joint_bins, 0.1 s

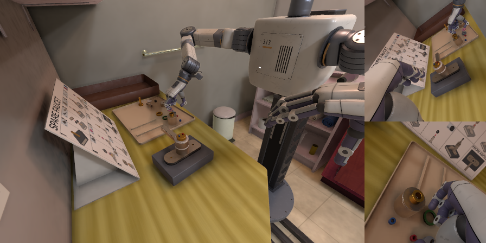R joints 98 75 -118 135 39 -60 78, 444 -271 911, 1 1 -100, 100 -1 1, 31, tips 16 15 108, 16 79 108, 6 44 74, -10 40 66, -22 39 60. L joints 57 74 -37 99 128 -78 -51, 479 309 1118, 8 -30 -95, -24 92 -31, 96, tips 15 12 123, 21 -106 124, 4 -106 125, -13 -107 122, -28 -104 102. Torso joints 692. Base. Camera 781 407 1314, -40 -74 -54, -86 51 -6

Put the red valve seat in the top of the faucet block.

122 128 126 126 120 132 132 83 128 128 128 128 128 128 128 128 128 128 128 128 128 128 128 128 128 128 128 128 128 128 255 128 128 128 128 128 128 128 128 128 128 128 128 128 128 128 128 128 128 128
